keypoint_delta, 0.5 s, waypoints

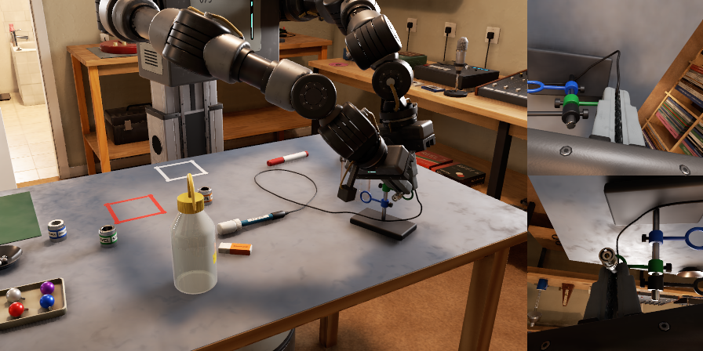R 267 397 900, 62 68 39, -70 26 66, 7. L 286 398 919, 21 97 -16, 70 -26 -67, 4. Base. Camera 504, 0 38 92, 100 0 0

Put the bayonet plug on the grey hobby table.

R500500500495501505505498496 L500497501506498492492503506 B500500500
